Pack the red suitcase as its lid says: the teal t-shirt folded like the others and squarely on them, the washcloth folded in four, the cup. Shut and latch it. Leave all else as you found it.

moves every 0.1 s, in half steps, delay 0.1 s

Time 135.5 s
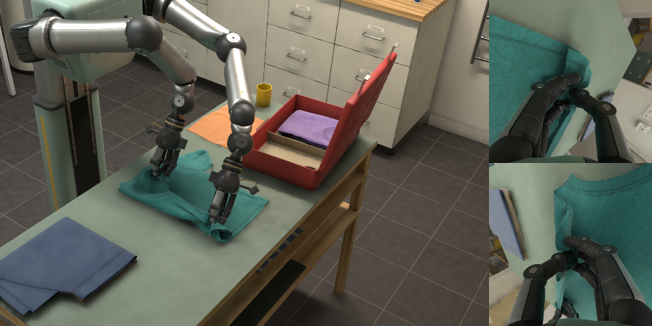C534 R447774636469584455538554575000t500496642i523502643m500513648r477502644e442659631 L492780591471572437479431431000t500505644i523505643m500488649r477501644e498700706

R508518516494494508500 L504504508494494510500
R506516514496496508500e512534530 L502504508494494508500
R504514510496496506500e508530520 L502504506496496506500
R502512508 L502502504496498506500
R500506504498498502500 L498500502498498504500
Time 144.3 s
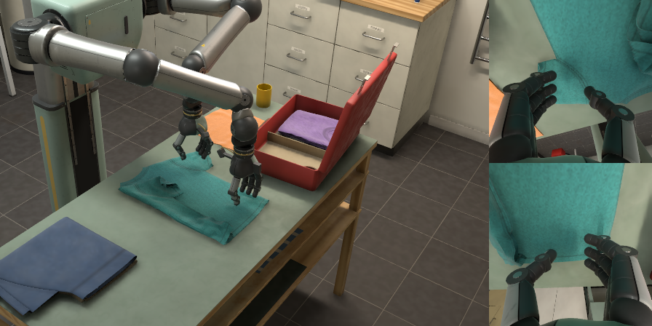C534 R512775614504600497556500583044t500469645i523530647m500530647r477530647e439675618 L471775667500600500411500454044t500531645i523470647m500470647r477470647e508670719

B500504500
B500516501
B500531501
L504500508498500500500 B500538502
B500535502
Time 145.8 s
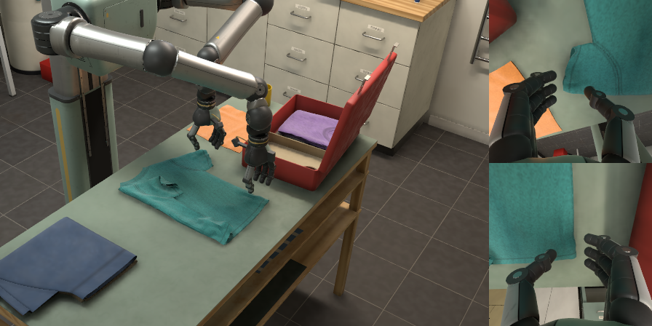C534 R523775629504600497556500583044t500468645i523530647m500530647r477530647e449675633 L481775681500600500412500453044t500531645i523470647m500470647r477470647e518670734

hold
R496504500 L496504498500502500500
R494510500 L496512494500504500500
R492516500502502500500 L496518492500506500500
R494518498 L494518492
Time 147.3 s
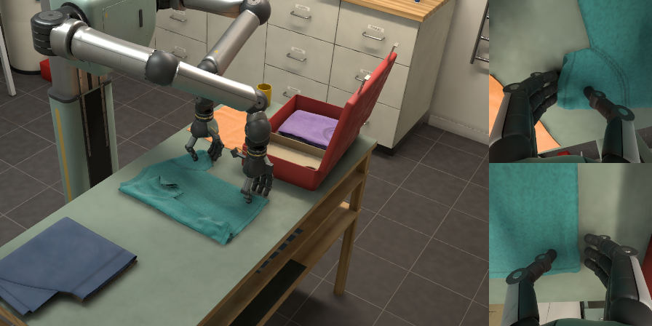C534 R522785628503600498557500582042t500469645i523530646m500529647r477529647e450685636 L480785679500600499410500457042t500530645i523471647m500470647r477471647e516676730

R492506496t500512497i500494499m500494499r500495499 L494502498t500488497i500506498m500507498r500507498
R492506496t500511497i500493499r500494499 L494502498t500485496i500508498m500508498r500508498
R492504496t500511497i500493499m500494499r500494499 L494502500t500487497i500507499m500507499r500507499
R492504494500500500500t500510498i500491499m500494499r500493499 L494500500t500490497i500506499m500506499r500506499
R492502494t500508498i500492499m500494499r500494499 L494498498t500493499i500506500m500506500r500505500
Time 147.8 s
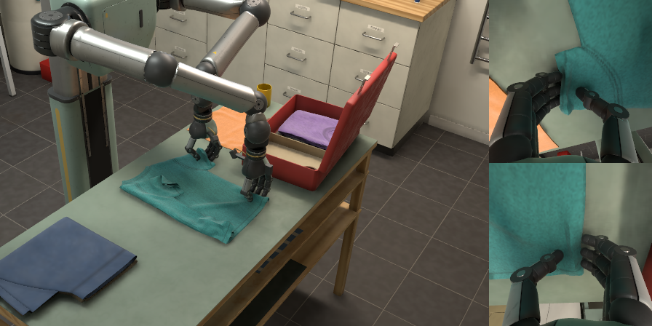C534 R521785628503600499557500582024t500481642i523524645m500522645r477522645e450685635 L478786679500600500410500457018t500516641i523479645m500480645r477480645e516677729

R492502494t500507499i500493500m500494500r500495500 L494498498t500494499i500505500m500505500r500505500
R492502494t500506499i500494500m500495500r500495500 L492498498i500505500m500505500r500505500
R492500496i500495500m500495500r500495500 L492498498t500495499i500505499m500505499r500505499
R490502496t500505499i500495499m500495499r500495499 L494500498i500505499m500504499r500504499
R492500496t500505499i500495499m500495499r500496499 L494500498t500496500m500504500r500504500
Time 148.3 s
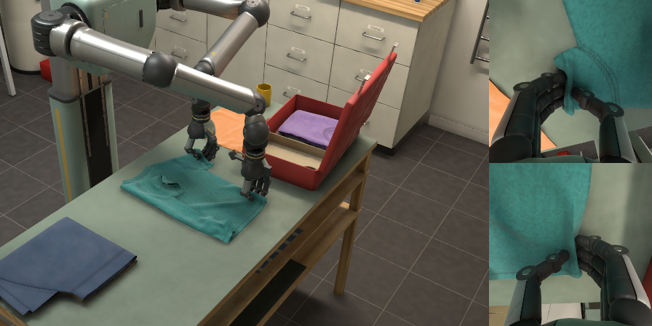C534 R520785626503600499557499582006t500490640i523515644m500515645r477514645e449684633 L477786678500600500410500457003t500508640i523487644m500487644r477487644e515677727

R492500494i500496500 L492498498i500503500m500504500
R492500496t500503500i500497500m500496500r500497500 L492498498t500496499i500503500r500503500
R492500496t500503500i500497500r500497500 L494498498t500495499i500503500m500505499r500503500
R492500496t500504500m500496500r500497500 L494498498i500503500m500506499r500503500
R492500494t500504499i500497500m500495499r500497499 L494500498
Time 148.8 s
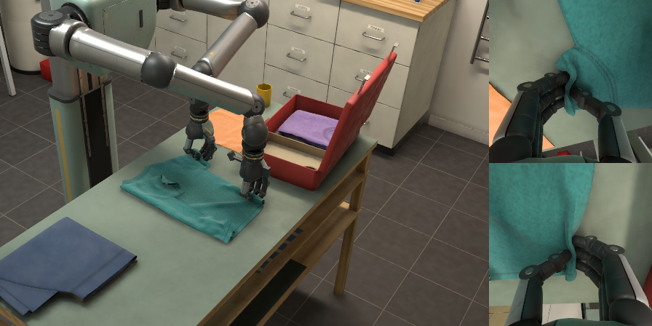C534 R520785625503600499557499582002t500493640i523510644m500513645r477510644e448684632 L476786677500600500410500457002t500507641i523491644m500487646r477491644e515677726

R492500494t500505499i500497500m500494499 L494500496t500494498i500503500m500507498r500503500
R492502494t500505498m500493499r500497500 L492500496m500508498
Ri500498500 Lt500493497i500503499r500502499
R494502496t500505498i500498500 Lm500509497r500502499
Rt500506498i500497500m500492498r500498500
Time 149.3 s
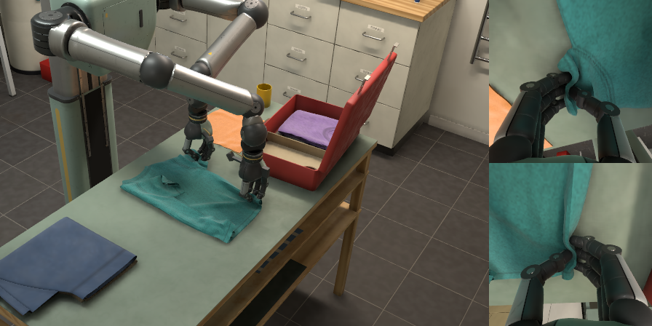C534 R519785624503600499556499583001t500494641i523507644m500513646r477507644e448684630 L475786677500600500410500457001t500506641i523493644m500487646r477495644e514677725

hold
Rm500491498r500498499 L496500500i500502500
Rt500507497i500498499r500498499
Ri500498499
Rr500498500 Lt500493497
hold
Lr500501500
Rm500490498 Lm500510497
Li500502499
R494504498
Rt500508497i500498500m500490497 L498498500
R494502496502500498500 L498492498502498500500t500492497r500501500
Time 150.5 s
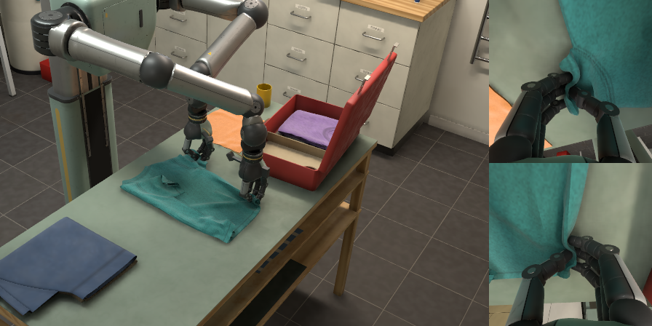C534 R519785624503600499556499583001t500494642i523505644m500513647r477504644e448683630 L475786677500600500410500457001t500506642i523494644m500487647r477496644e514677725

R492498496504500496500r500499500 L498486496502496500500
R492496496504500494500t500508496i500497499m500489497 L496480496502494498500
R492494498506500494500r500498500 L492476496502494498500m500511497r500501500
R492490498506500492500t500508496r500498499 L490474494504492498500t500492496i500502499
R494490498508500492500t500509496m500488496 L492472490504490496500
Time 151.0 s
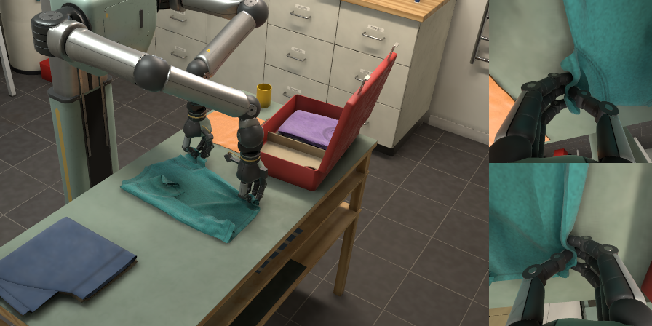C534 R518784623507600503556494582001t500495642i523504644m500513647r477504644e445682624 L474782676501600501412502453001t500505642i523494644m500487647r477496644e514675724

R494490496508500492500i500498499 L490470486504490496500i500503500m500512496r500501500
R494490496510500490500 L486470484504488496500e480474470
R492490496510500488500 L482470480506486496500t500491496e474462462
R492490494510500488500r500499500 L482470478506484494500r500501500e468458458
R492492494510500488500 L482474476506484494500i500502499e464456458
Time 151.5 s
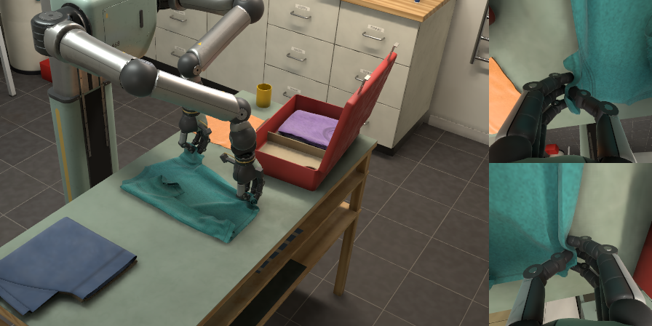C534 R517782622516598511555481581001t500495643i523503644m500513648r477502643e436680611 L471773671504600507418507443001t500505642i523496645m500487648r477497644e507666714

R492494494510500488500 L484478478504484494500e464466462
R492494492512500488500 L484480478504484494500m500513496r500501500e468480466
R492494492512500488500m500487496 L482484480504484494500i500502499m500513495e470488468
R490494492510500488500 L484486478504484494500e464480466
R490496494508500490500i500498500 L484488480504486496500e464478470
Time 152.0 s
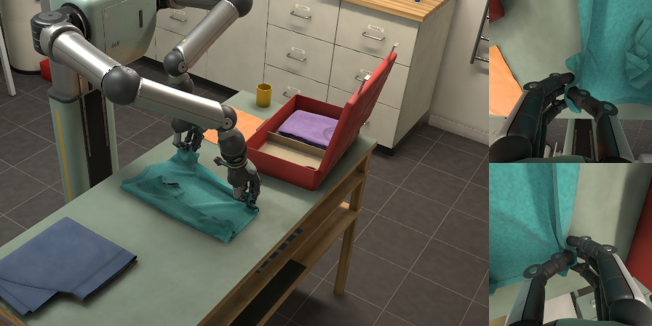C534 R516780620526594520553469579001t500495642i523503644m500514648r477502644e428682603 L467768665508599511427514433000t500505642i523496644m500487648r477498644e500660706

R494496494508500490500 L484490482504488496500
R494496494508500490500r500499500 L488492486502488496500
R494496496506500492500t500509495i500498499m500487495 L490494488500490496500
R496498498504500496500 L492496492500494496500
R498498500502500498500
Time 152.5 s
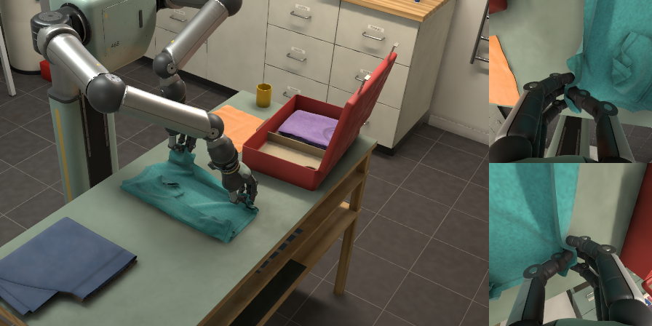C534 R514780618535590526549459577000t500495643i523502644m500513648r477502644e420684597 L463766660510598515436518425000t500505642i523497644m500487648r477498644e492657700

hold
hold
hold
hold
R500498504
R502498506 L500498504
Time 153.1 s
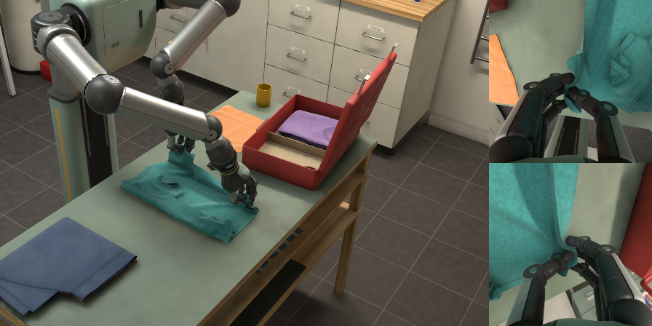C534 R514780617535590527549458576000t500495642i523502644m500513648r477501644e419684596 L463766659511598515437519424000t500505642i523497644m500487648r477498644e491657699

R502498506 L502498506
hold
hold
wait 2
R500498504 L500500504
R502498506 L502500506 B500499500
